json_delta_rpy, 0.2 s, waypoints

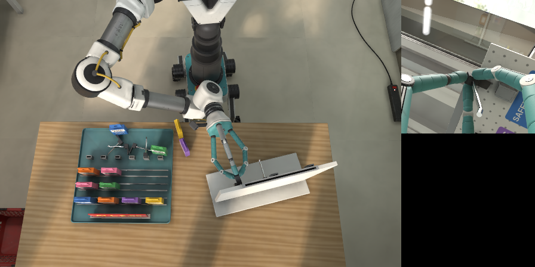R 703 -9 317, 95 15 27, 23 22 -95, 9, tips 0 -8 197, 11 6 199, -10 6 199. Base. Camera 833 -122 1139, -30 3 -95, 10 99 0

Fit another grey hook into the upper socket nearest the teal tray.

{"arm": {"position": {"x": 2.2, "y": 1.8, "z": -10.0}, "rotation": {"roll": -0.5, "pitch": 2.7, "yaw": 0.0}, "grip": 0.03, "thumb": {"thumb_x": 0.0, "thumb_y": 2.0, "thumb_z": 0.0}, "index": {"index_x": -22.0, "index_y": -4.0, "index_z": -8.0}, "middle": {"middle_x": 21.0, "middle_y": -4.0, "middle_z": -8.0}}}
